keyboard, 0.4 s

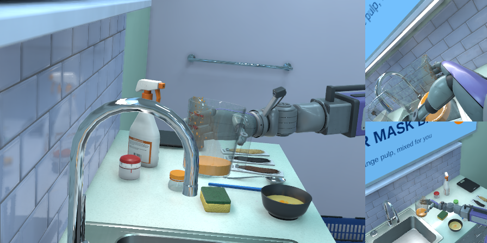R 90 277 993, -36 17 -92, -93 -12 35, 93, tips 15 -13 121, 20 113 113, 3 106 122, -13 103 120, -28 100 99. Camera 1436, 2 25 97, 100 -9 0

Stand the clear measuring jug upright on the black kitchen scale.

> a4 f13 w87 i1 e3 l1 x1
